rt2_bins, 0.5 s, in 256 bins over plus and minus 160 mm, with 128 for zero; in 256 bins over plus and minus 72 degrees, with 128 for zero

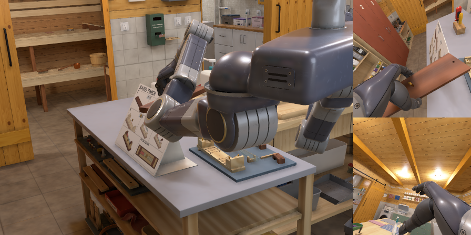R 347 -736 1318, 47 -84 -28, -14 -38 91, 96, tips 15 -12 123, 21 106 124, 4 106 125, -13 107 122, -28 104 102. L 580 -125 1150, 3 -13 -99, -98 -21 0, 65, tips 16 -11 124, 23 -92 127, 6 -90 125, -10 -42 56, -22 -42 51. Base. Camera -338 780 1494, 68 -67 -31, -71 -70 -5

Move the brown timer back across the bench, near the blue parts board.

0 128 128 128 128 128 128 0 128 128 128 128 128 128 128 128 128 128 128 128 128 128 128 128 128 128 128 128 128 122 128 128 128 128 128 128 128 128 128 128 128 128 128 128 128 104 58 143
